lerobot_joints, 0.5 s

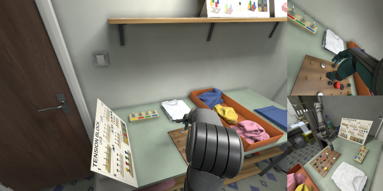R joints 16 9 -21 117 26 19 -30, 440 -241 927, 1 0 -100, 89 -47 1, 36, tips 13 15 105, 20 64 106, 5 64 105. Torso joints 490. Base. Camera 25 134 1482, 80 -22 -56, -27 -96 0
{"j1.pos": 16.1, "j2.pos": 8.9, "j3.pos": -21.2, "j4.pos": 117.0, "j5.pos": 26.2, "j6.pos": 19.2, "j7.pos": -30.3, "grip.pos": 45, "thumb_x.pos": 12.8, "thumb_y.pos": 15.2, "thumb_z.pos": 104.6, "index_x.pos": 19.7, "index_y.pos": 63.8, "index_z.pos": 105.8, "middle_x.pos": 5.4, "middle_y.pos": 64.0, "middle_z.pos": 105.3, "t1.pos": 490.4, "forward.pos": 0.0, "left.pos": 0.0, "turn_left.pos": 0.0}

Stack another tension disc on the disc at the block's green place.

{"j1.pos": 30.4, "j2.pos": 8.1, "j3.pos": -17.0, "j4.pos": 128.2, "j5.pos": 54.9, "j6.pos": 13.6, "j7.pos": -65.3, "grip.pos": 45, "thumb_x.pos": 12.1, "thumb_y.pos": 14.9, "thumb_z.pos": 104.6, "index_x.pos": 19.7, "index_y.pos": 63.9, "index_z.pos": 105.8, "middle_x.pos": 5.4, "middle_y.pos": 64.6, "middle_z.pos": 105.3, "t1.pos": 490.4, "forward.pos": 0.0, "left.pos": 0.0, "turn_left.pos": 0.0}
